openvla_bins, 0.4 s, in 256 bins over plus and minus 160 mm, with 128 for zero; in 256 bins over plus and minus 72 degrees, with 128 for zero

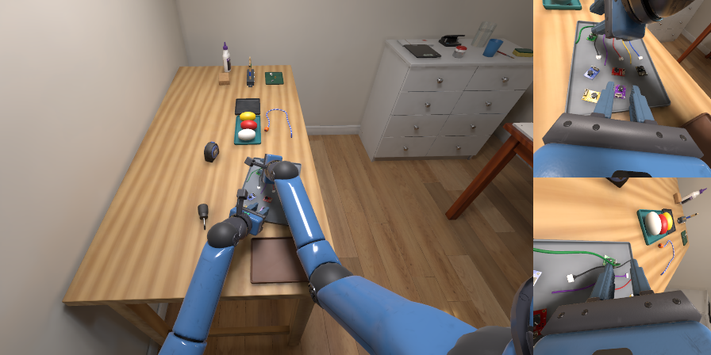R -11 -41 945, -28 -14 95, 15 -98 -10, 30. L -20 104 829, 39 -19 90, 89 32 -32, 30. Camera 707, 0 -70 -72

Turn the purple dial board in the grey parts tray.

131 130 133 145 145 54 81 128 128 128 128 128 128 80
